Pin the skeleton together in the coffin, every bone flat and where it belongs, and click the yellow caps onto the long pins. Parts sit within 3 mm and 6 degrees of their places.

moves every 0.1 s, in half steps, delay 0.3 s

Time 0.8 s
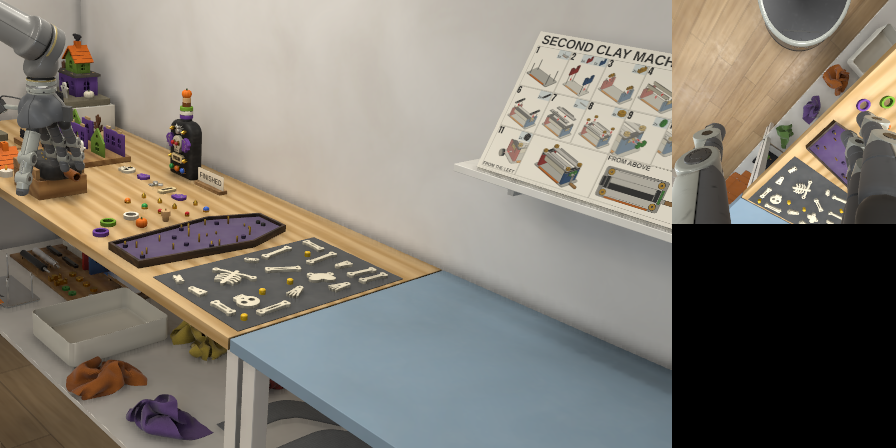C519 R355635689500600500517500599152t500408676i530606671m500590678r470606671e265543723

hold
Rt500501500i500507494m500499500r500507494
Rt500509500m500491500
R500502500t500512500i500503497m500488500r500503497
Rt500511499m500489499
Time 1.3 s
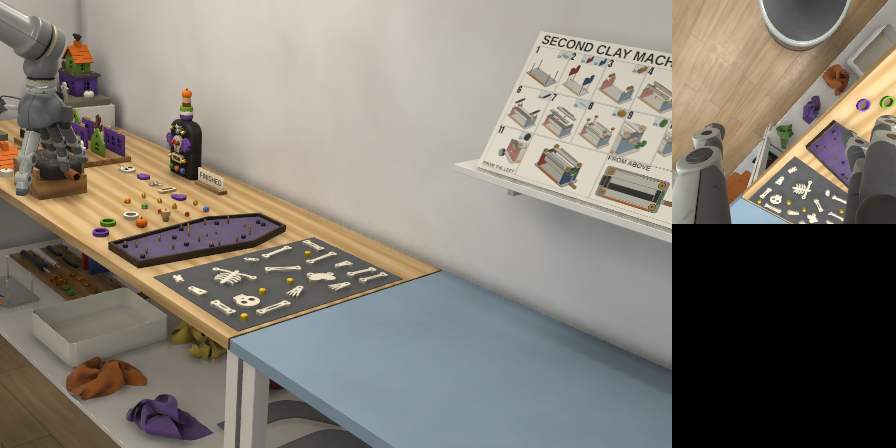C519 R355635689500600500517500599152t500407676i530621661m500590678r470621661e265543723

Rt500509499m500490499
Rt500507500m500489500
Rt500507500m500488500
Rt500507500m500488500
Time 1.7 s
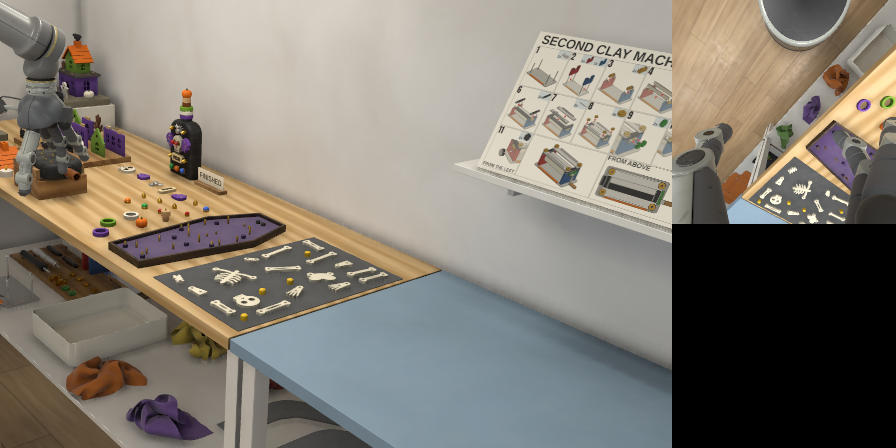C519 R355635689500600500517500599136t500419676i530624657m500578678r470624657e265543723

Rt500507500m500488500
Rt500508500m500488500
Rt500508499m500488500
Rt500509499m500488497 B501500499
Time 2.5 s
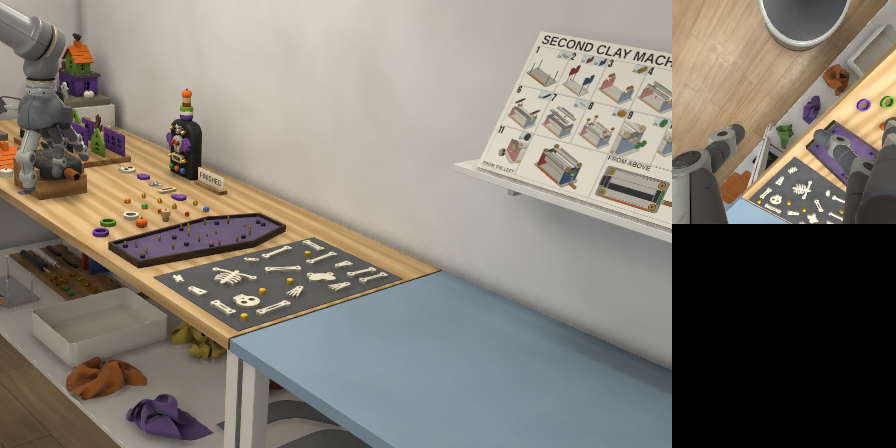C519 R355635689500600500517500599090t500436676i530625657m500549677r470625657e265543723

R499500498t500510497m500498496 B523499462
R499500496t500512490m500498496 B527499456
Rt500512485 B531499450
Rt500511492i500499501m500495498r500499501 B535498442
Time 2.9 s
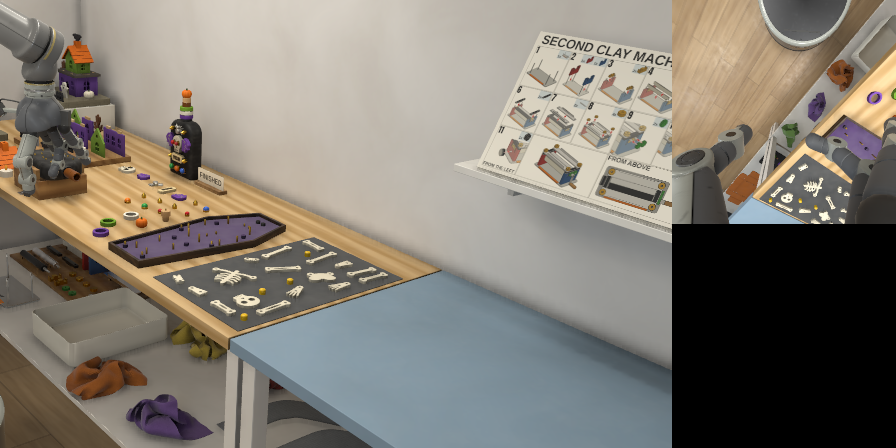C519 R357635680500600500523500597068t500446676i530625657m500538665r470625657e269543720

Rt500499501i500501500m500500499r500501500 B538498436
Rt500500498m500501500 B541497433
Rt500500496 B544497429
R499500498t500502494 B546497426
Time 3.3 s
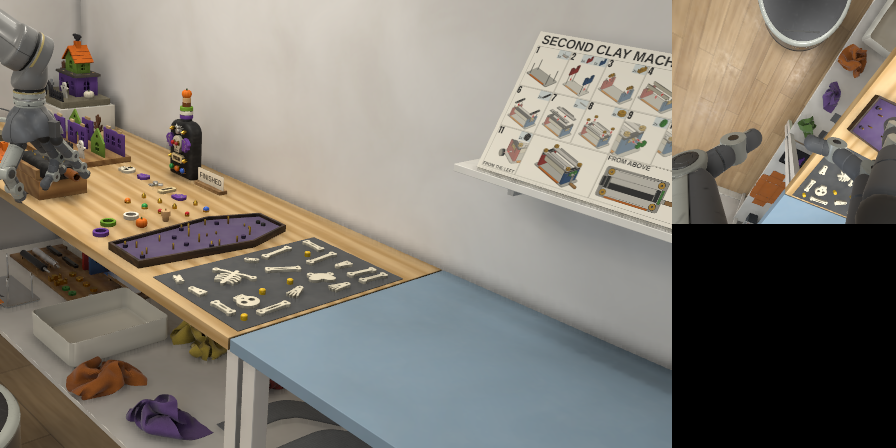C519 R359635656500600500538500593050t500461664i530625657m500535661r470625657e279543709

B547497423
R499500498 B548496421
B549496419
B549496421
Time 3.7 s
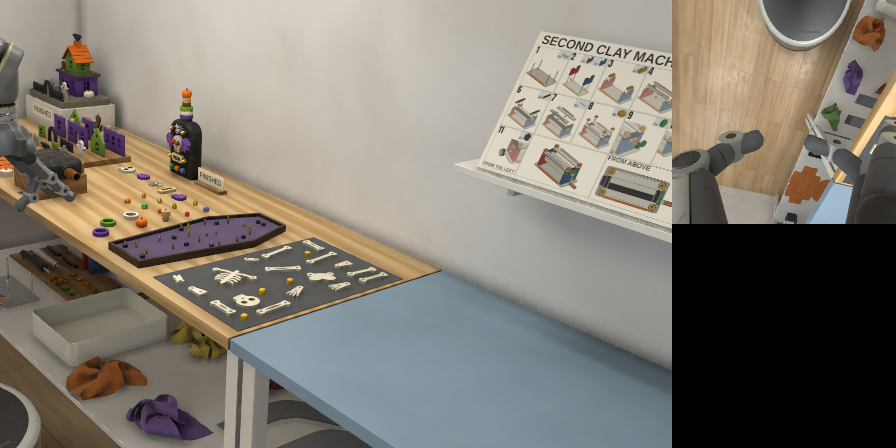C519 R356635622500600500557500582049t500463661i530624657m500535661r470624657e290543691

B548496422
B547496423
B546496427
B543497431
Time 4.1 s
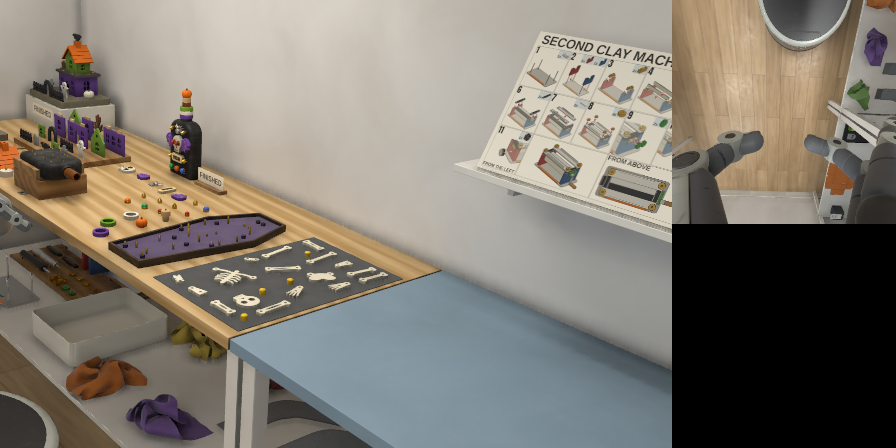C519 R344635585500600500576500565049t500463659i530624657m500535661r470624657e297543669

B541497434
B538497438
B535497444
B530498451
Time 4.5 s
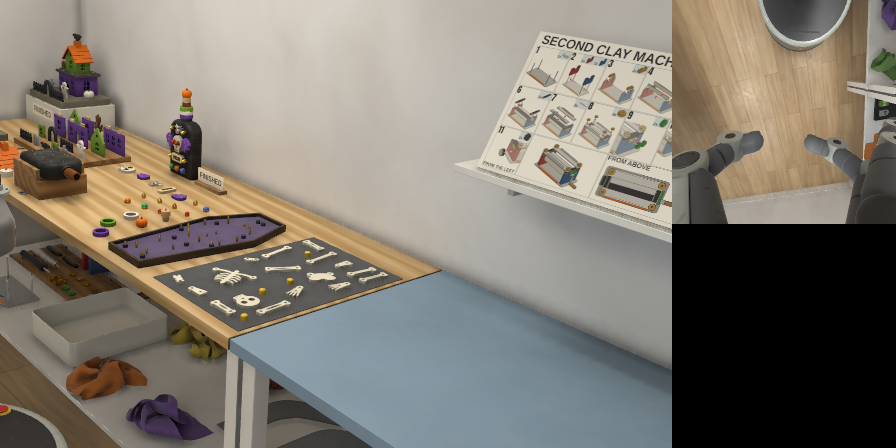C519 R325635555500600500589500546049t500463659i530624657m500535661r470624657e299543648

R501498502 B526498458
B522498465
B518499472
B513499480
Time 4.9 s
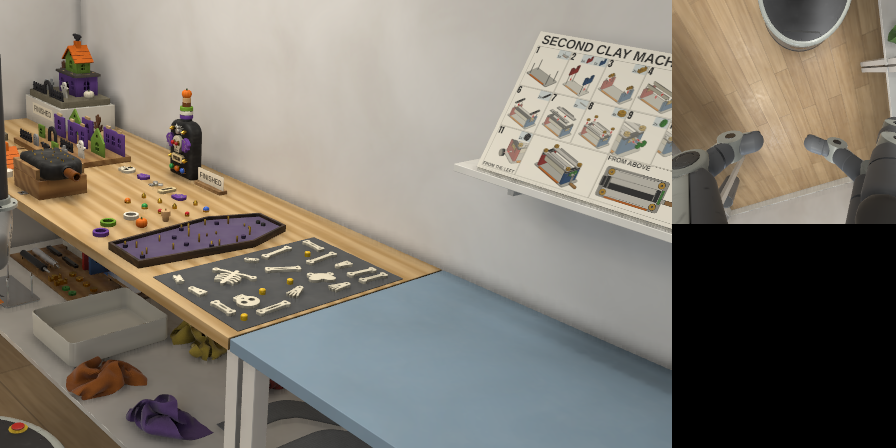C519 R305635535500600500596500529049t500463659i530624657m500535661r470624657e296543631

R502500502 B508499487
hold
B501499500
R502498502 B501499505
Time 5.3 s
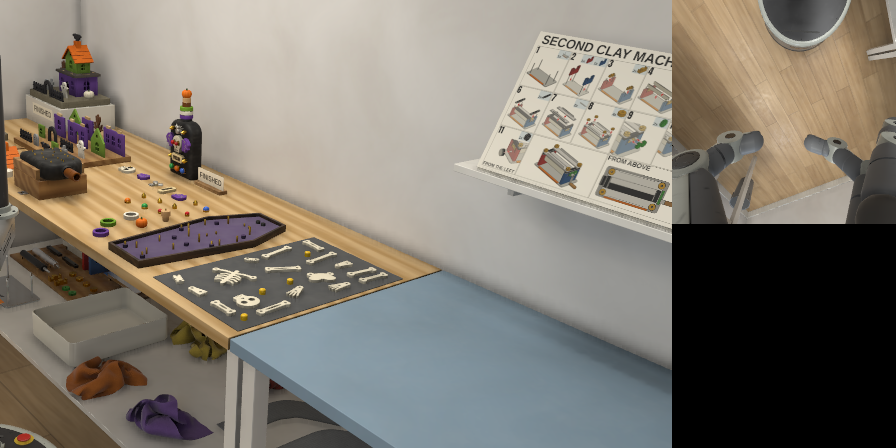C519 R294635526500600500598500520049t500463659i530624657m500535661r470624657e294543622

B503499512
B505499519
B507499525
R500500498 B508499532
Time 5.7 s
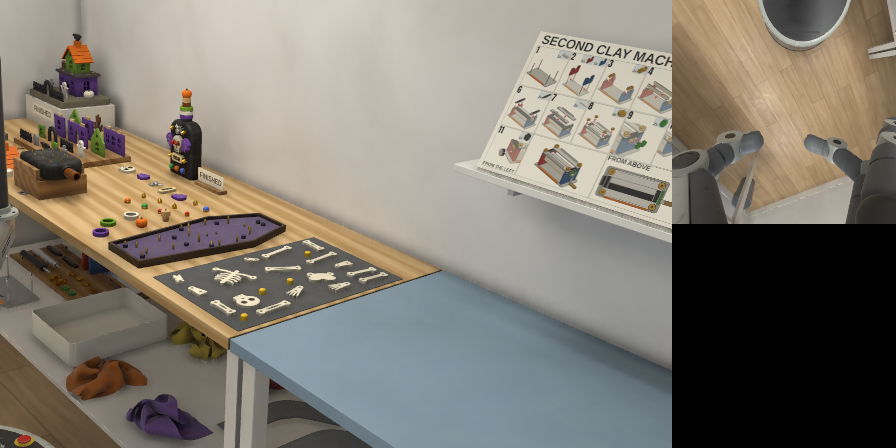C519 R295635526500600500598500520049t500463659i530624657m500535661r470624657e294543622

B509499538
R502500500 B510499543
B512500548
B514500554
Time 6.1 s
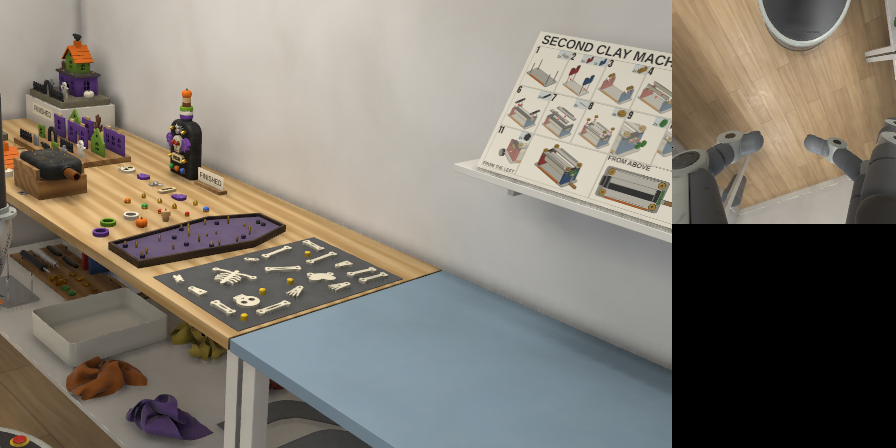C519 R308635523500600500596500528049t500463659i530624657m500535661r470624657e300543618

B515500560
R502500501 B515500565
B516500569
B518501573
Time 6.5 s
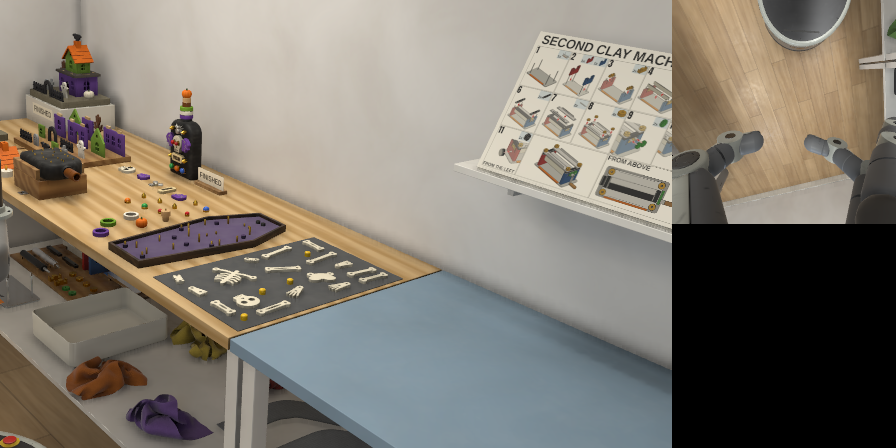C519 R326635522500600500592500539049t500463659i530624657m500535661r470624657e306543616

B519501578
B520501582
B520501584
B521501587
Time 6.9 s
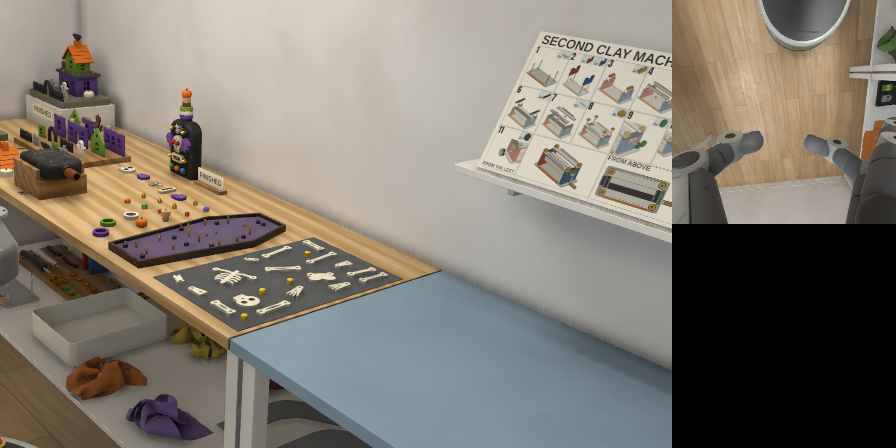C519 R355635524500600500583500556049t500463659i530624657m500535661r470624657e318543613

R502500501 B521502589
B522502591
B522502590
B523502591
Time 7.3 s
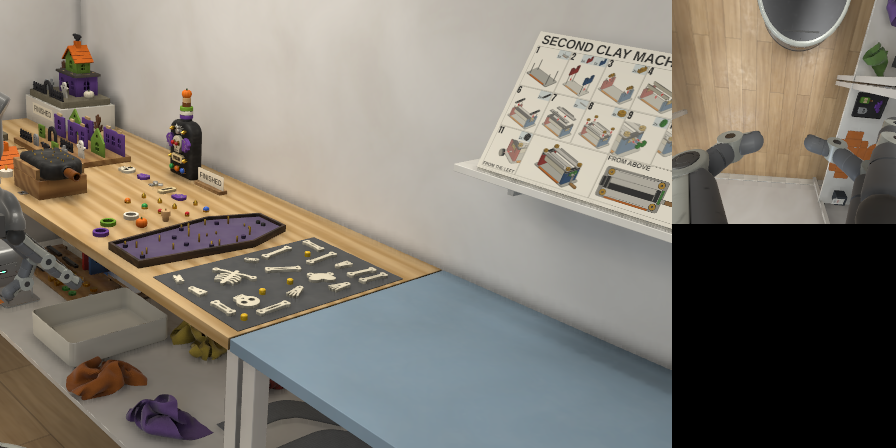C519 R389635535500600500568500574049t500463659i530624657m500535661r470624657e332543612

B523502592
B522503593
B522503592
B522503588
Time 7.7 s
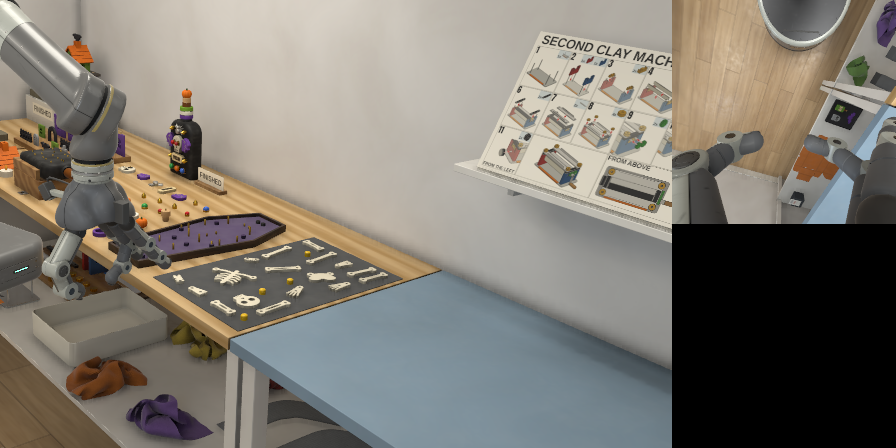C519 R423635555500600500547500588049t500463659i530624657m500535661r470624657e348543615

B522503586
B522503584
B521502581
B520502578
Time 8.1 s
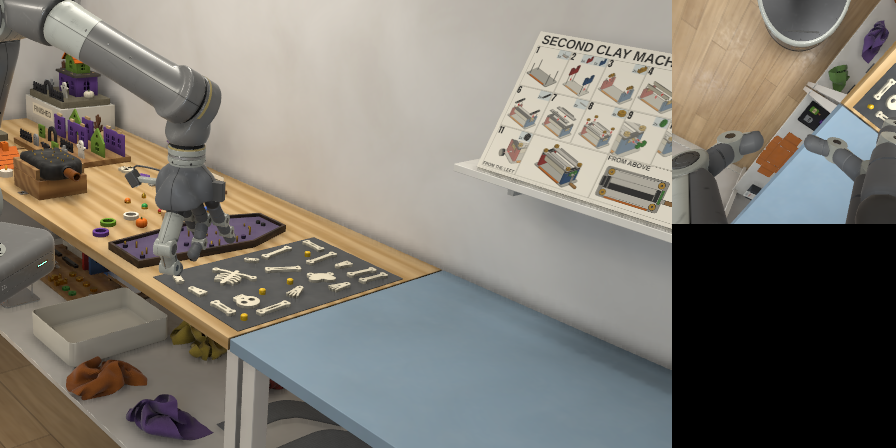C519 R454635589500600500518500598049t500463659i530624657m500535661r470624657e367543625

B520502575
B519502572
B518502568
R498500498 B517502564
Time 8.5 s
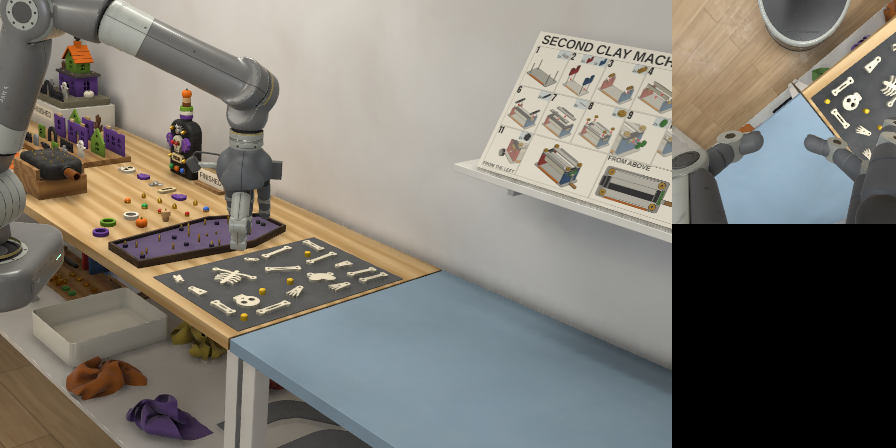C519 R470635618500600500497500600049t500463659i530624657m500535661r470624657e375543633

B516502560
B514502555
B513502550
B512502546
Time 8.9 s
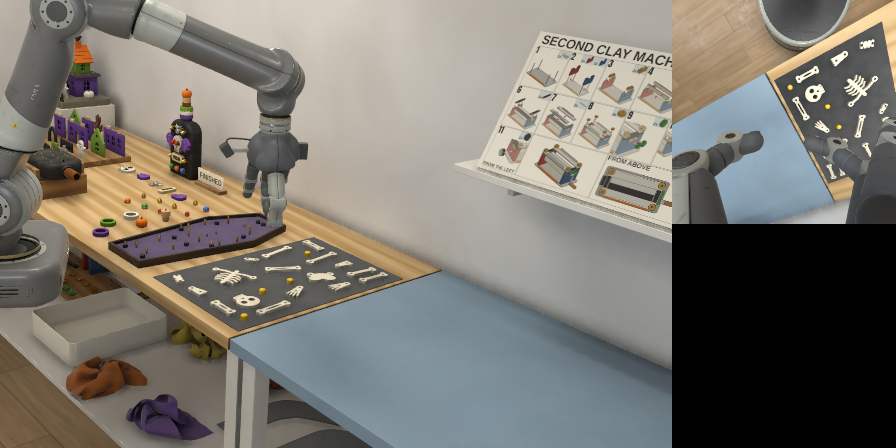C519 R479635650500600500475500597049t500463659i530624657m500535661r470624657e383543644

B511502541
R501500498 B510501536
B508501531
B507501527
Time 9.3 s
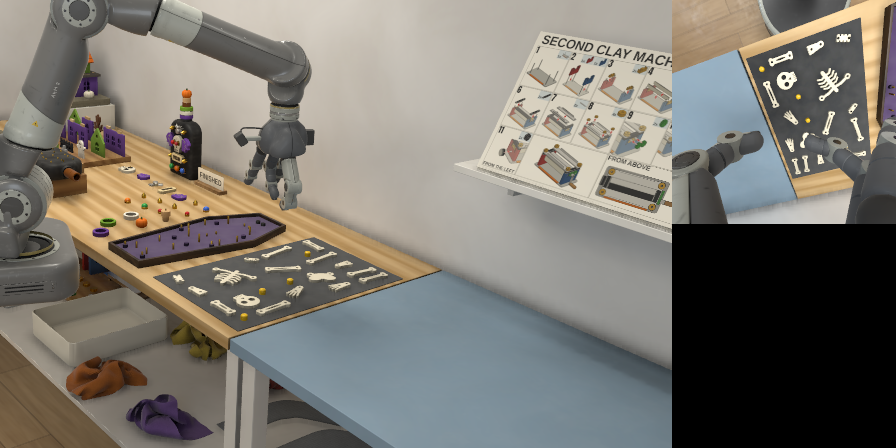C519 R481635677500600500458500591049t500463659i530624657m500535661r470624657e388543656

B506501521
B504501515
R502500496 B502501510
R499498497 B501501506
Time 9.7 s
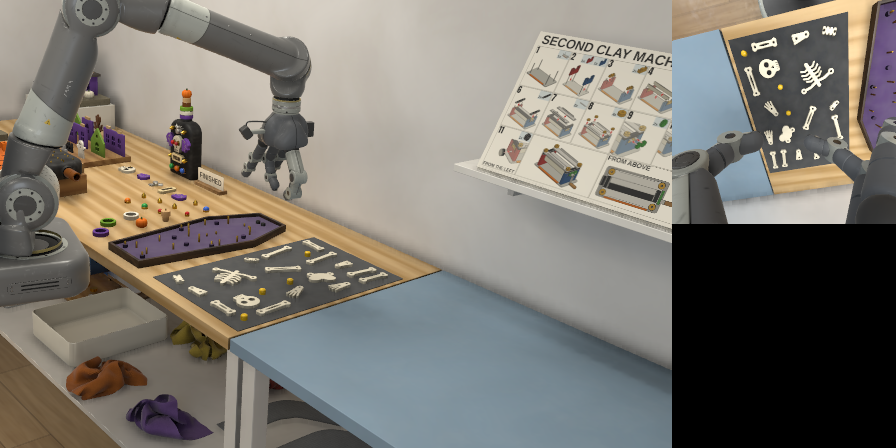C519 R481635691500600500450500587049t500463659i530624657m500535661r470624657e390543661

hold
hold
hold
R501512507500502500500t500505499m500493499 B500500500
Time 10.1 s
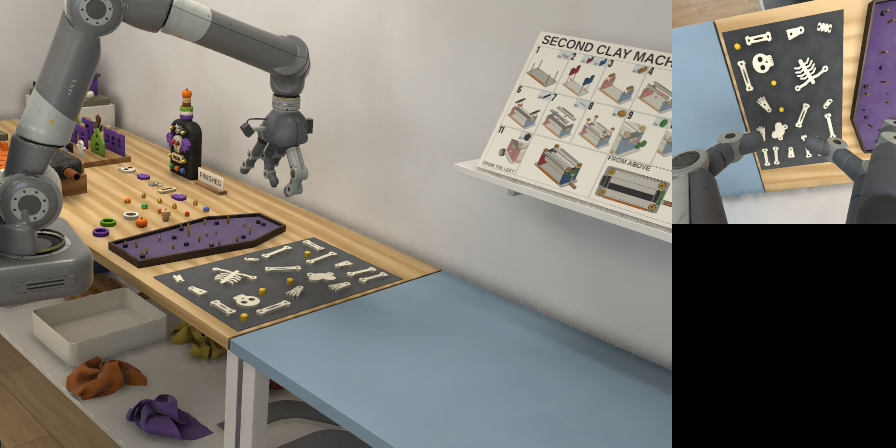C519 R480635695500600500448500586049t500463659i530624657m500535661r470624657e390543662

R502530514500506500500t500511499m500488499
R504556529500510500500t500510499
R505576540500514500500t500507499m500489499
R505592547500516500500t500505500m500495500
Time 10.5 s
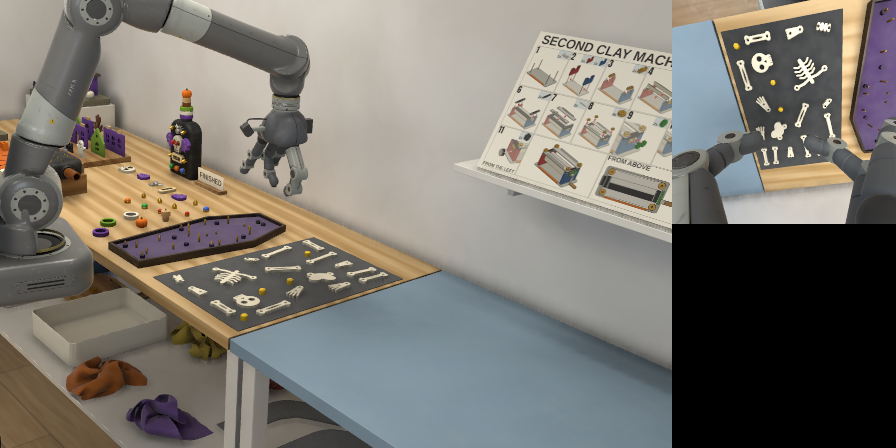C519 R480637696500600500449500586044t500465659i530624657m500532661r470624657e391543663

R506600550501518498500t500503500m500495500
R506602550501518498500
R504600547501516498500t500503500
R504592538501512498500t500504500
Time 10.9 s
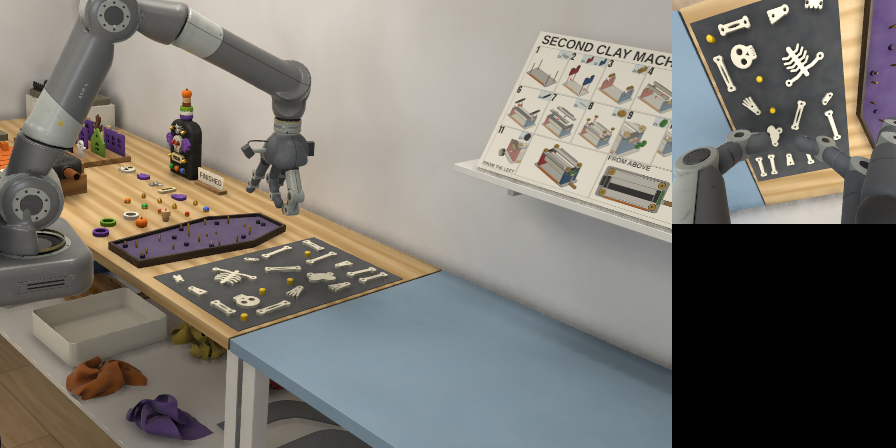C519 R482655705499600499459500591023t500474658i530624657m500521660r470624657e400548669

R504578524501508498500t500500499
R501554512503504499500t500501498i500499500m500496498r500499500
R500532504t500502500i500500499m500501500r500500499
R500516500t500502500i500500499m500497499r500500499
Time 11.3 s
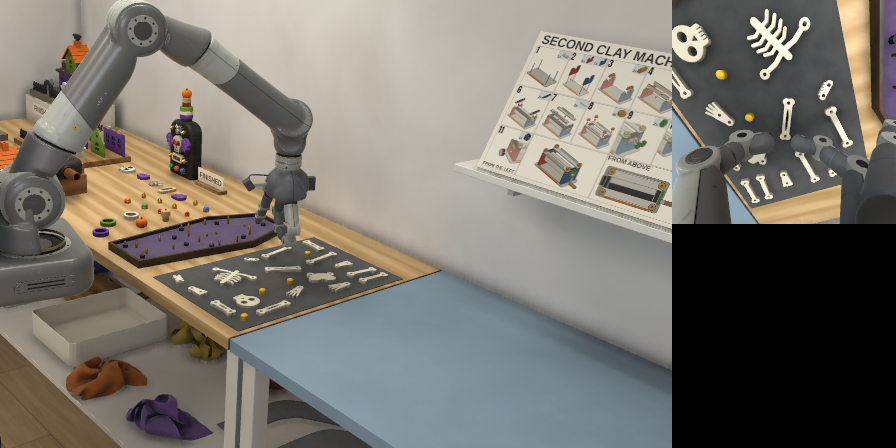C519 R483674714500600499469501595019t500476658i530624657m500518660r470624657e408553675

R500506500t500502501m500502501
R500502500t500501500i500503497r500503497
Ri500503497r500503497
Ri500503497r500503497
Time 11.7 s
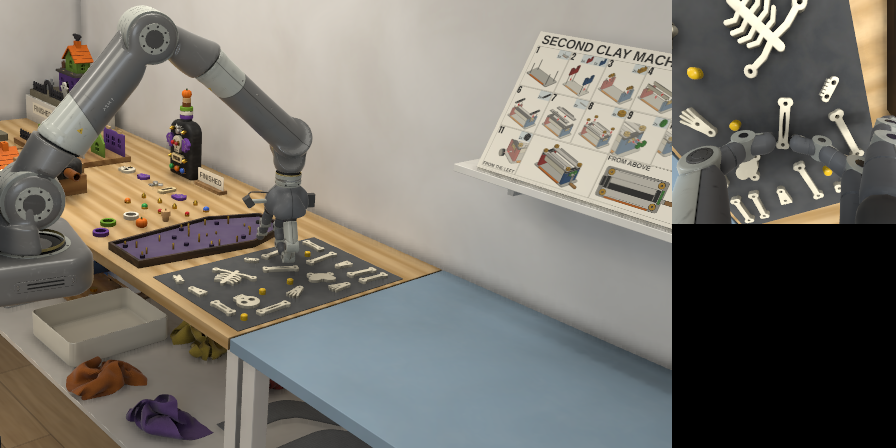C519 R483683715500600500471500596015t500478658i530619662m500517659r470619662e412557677

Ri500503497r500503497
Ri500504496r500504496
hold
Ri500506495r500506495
